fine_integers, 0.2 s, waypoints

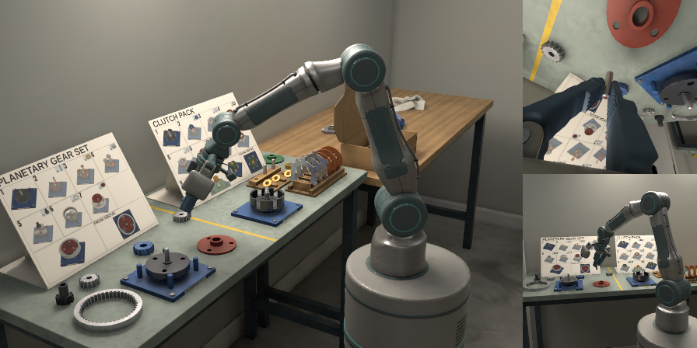R 536 286 113, 42 20 -88, -45 89 -1, 10. Base. Camera -450 1593 838, 46 -81 -36, -87 -49 -2
53640,28643,11251,-6156,25874,1404,1021,0,0,0

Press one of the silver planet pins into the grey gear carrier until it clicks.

53070,34322,11495,-7276,25669,1781,0,2,-23,-1
